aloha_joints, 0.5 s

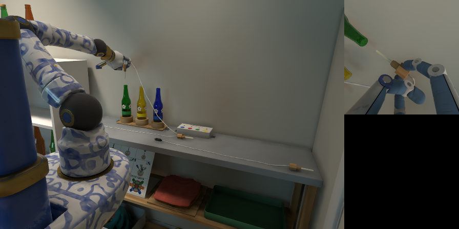R joints -91 50 -89 107 108 21 -61, 643 247 321, 92 10 -38, 38 5 93, 25, tips 0 28 102, 16 3 143, -16 3 143. Torso joints 463. Base. Camera -408 -462 424, 89 36 -28, 38 -92 2
[-1.590, 0.880, -1.561, 1.873, 1.878, 0.358, -1.071, 0.17, 0.000, 0.028, 0.102, 0.016, 0.003, 0.143, -0.016, 0.003, 0.143, 0.463, 0.000, 0.000, 0.000]

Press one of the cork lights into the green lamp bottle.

[-1.590, 0.882, -1.562, 1.874, 1.886, 0.361, -1.076, 0.15, 0.000, 0.028, 0.101, -0.014, 0.002, 0.125, 0.013, 0.001, 0.126, 0.463, 0.000, 0.000, 0.000]
